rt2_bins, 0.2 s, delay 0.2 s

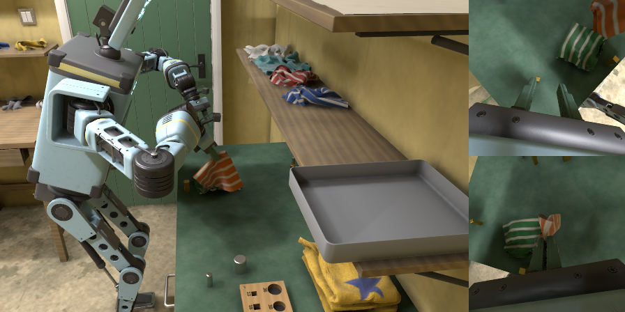R 423 -155 987, 48 25 -85, 43 -90 -2, 4. L 399 186 952, 36 -46 -81, -79 -62 0, 38. Base. Camera 373 -1305 1600, 9 88 -47, 99 -10 0

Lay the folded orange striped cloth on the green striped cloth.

0 127 129 129 130 125 145 243 128 128 128 128 128 128 166 128 128 128
